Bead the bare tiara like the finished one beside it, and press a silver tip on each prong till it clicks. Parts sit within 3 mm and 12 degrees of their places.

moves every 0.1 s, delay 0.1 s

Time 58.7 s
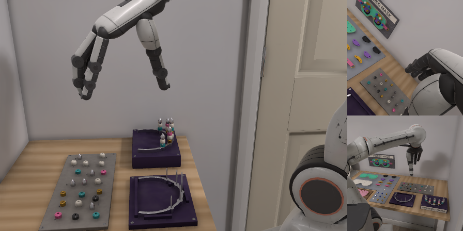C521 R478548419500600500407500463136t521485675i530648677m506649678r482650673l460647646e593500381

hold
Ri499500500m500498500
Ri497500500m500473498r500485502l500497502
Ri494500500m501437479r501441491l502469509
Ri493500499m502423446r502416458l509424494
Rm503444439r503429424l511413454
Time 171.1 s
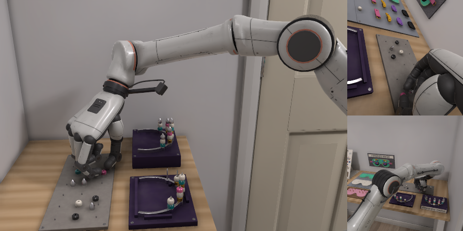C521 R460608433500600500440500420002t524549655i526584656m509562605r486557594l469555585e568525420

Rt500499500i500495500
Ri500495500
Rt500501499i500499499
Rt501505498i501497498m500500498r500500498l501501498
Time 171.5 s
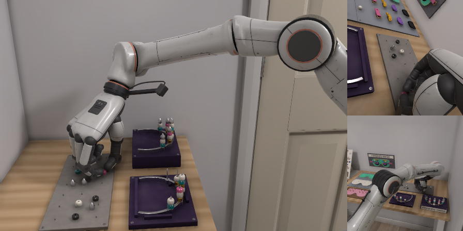C521 R460609434500600500440500420000t524551655i526579657m509562605r486557594l469555585e568525420

R501498500t501507497i501496497m500500495r500500496l501501496
R501493500t501507497i501494497r500500496
R502487499m500500495r500500496l501501496
R508481497500501500500m500500496r500500496l501501496
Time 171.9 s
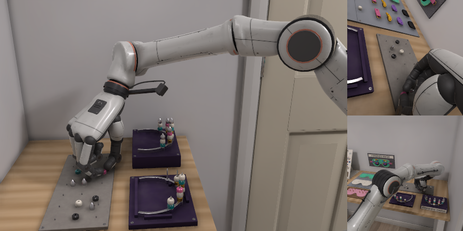C521 R460608434500600500440500420000t524551655i526579657m509562601r486557590l470556581e568525420

R517477495500502500500m500500496r500500496
R530476491500504500500m500500496r500501496l500501497
R539479487500505500500m500500496r500501496l500501497
R544483484500506500500m500500496r500501496l500501497
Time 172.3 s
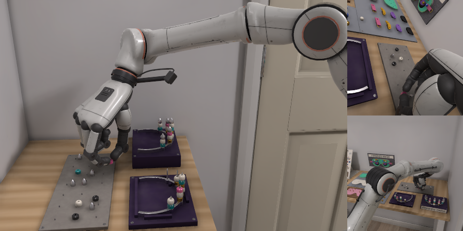C521 R467599432500600500438500422000t524551655i526579657m509562596r486557585l470557577e576517417

R546487484499506499500m500500496r499501496l500501497
R546489485499506499500
R545491485500506499500m500501497r499502498l500501498
R544494485500505499500
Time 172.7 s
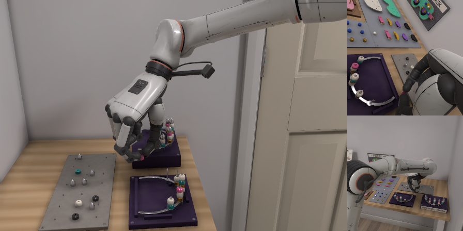C521 R486593425499600500430499428000t524551655i526579657m509562591r486558581l469559573e597504408

R540497486500505499500
R528501491500504499500m500501500r500502499
R517503495
R507503498
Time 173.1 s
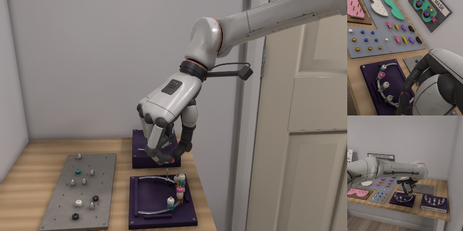C521 R503592419498600500425499434000t524551655i526579657m509563589r486560580l469559572e614499400

hold
hold
hold
R500499500
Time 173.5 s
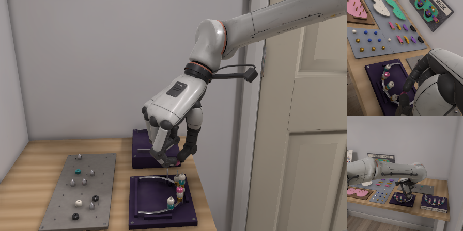C521 R504593419499600500425500434000t524551655i526579657m509564589r486561579l469559572e615499400

hold
R499499500
hold
R500500500
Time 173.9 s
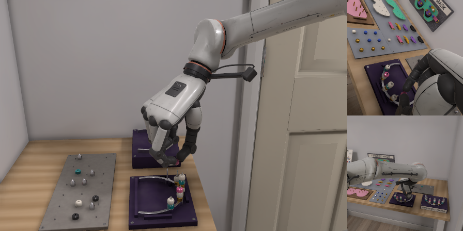C521 R504593419500600500425500434000t524551655i526579657m509564589r486561579l469559572e614499400

hold
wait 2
R502500498
R503502497
R503503497
